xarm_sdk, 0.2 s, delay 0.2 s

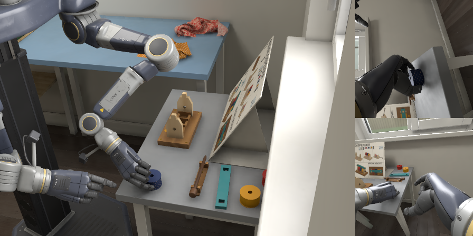R 406 -162 134, 7 70 -71, 97 11 20, 53, tips 15 0 124, 15 93 125, 6 43 74, -10 41 66, -21 40 59. L 440 6 23, 49 50 -71, -71 70 0, 33, tips 15 -14 124, 15 -81 125, 6 -44 72, -10 -40 64, -21 -39 58. Base. Camera 1034 -723 895, -45 69 -57, 86 51 -5
right.set_servo_cartesian([406.3, -161.8, 133.8, 164.2, -42.5, 107.3])
right.set_gripper_position(472)
right.move_thumb(14.7, 0.0, 124.4)
right.move_index(14.8, 93.3, 125.4)
right.move_middle(6.3, 43.3, 74.0)
right.move_ring(-9.6, 40.5, 65.7)
right.move_little(-21.0, 39.5, 58.9)
left.set_servo_cartesian([440.4, 6.2, 22.6, 179.9, 44.6, -134.6])
left.set_gripper_position(291)
left.move_thumb(15.3, -14.4, 124.3)
left.move_index(15.3, -80.6, 125.5)
left.move_middle(6.0, -43.9, 71.7)
left.move_ring(-9.7, -40.4, 63.6)
left.move_little(-21.4, -39.4, 57.7)
base.move(0.0, 0.0, 0.0)

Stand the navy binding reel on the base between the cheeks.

right.set_gripper_position(471)
right.move_thumb(14.8, -0.4, 124.4)
right.move_index(14.9, 92.8, 125.4)
right.move_middle(6.3, 43.7, 73.4)
right.move_ring(-9.7, 40.5, 65.3)
right.move_little(-20.7, 39.6, 59.0)
left.set_servo_cartesian([441.0, 6.7, 31.2, 179.9, 44.7, -134.6])
left.set_gripper_position(158)
left.move_thumb(16.3, -31.4, 122.3)
left.move_index(16.3, -64.6, 123.5)
left.move_middle(6.0, -43.9, 67.2)
left.move_ring(-9.6, -40.4, 59.1)
left.move_little(-20.9, -40.0, 54.2)
base.move(-0.1, 0.0, 0.0)
